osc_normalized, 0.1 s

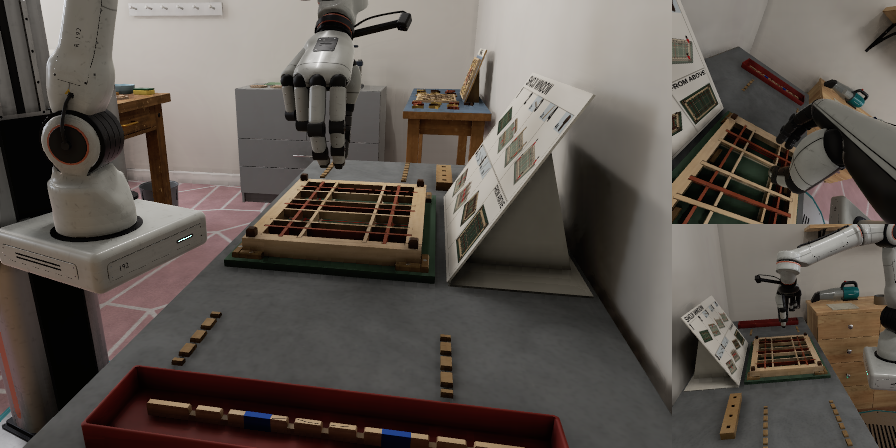R 556 85 142, 5 -5 -100, 22 -97 6, 45, tips 21 34 177, 34 99 179, 9 100 178, -14 55 90, -30 55 81. Camera 929 -645 314, -43 84 -34, 89 46 0

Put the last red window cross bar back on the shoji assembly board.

[0.000, 0.000, 0.000, 0.000, 0.000, 0.000, 0.34, 0.000, 0.000, 0.000, 0.000, 0.000, 0.000, 0.000, 0.000, 0.000, 0.000, 0.006, 0.004, 0.000, 0.001, 0.008]
